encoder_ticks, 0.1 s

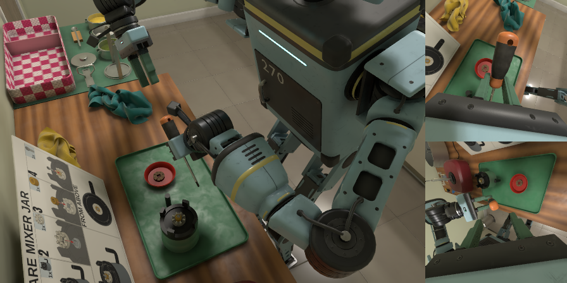R joints 118 59 -88 114 -56 69 44, 417 -162 311, -7 61 -79, 11 -78 -61, 60. L joints 91 31 -81 117 75 -59 0, 405 -30 181, 8 -61 -79, -99 -11 -1, 26. Torso joints 465. Base. Camera 638 496 821, -36 -57 -73, -86 52 2
3387,2724,1049,3348,1409,2832,2552,60,3086,2401,1127,3384,2905,1379,2053,26,465,0,0,2048

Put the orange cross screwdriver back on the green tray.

3384,2801,1063,3350,1436,2886,2491,60,3135,2314,1043,3348,2902,1263,2069,0,464,0,0,2048
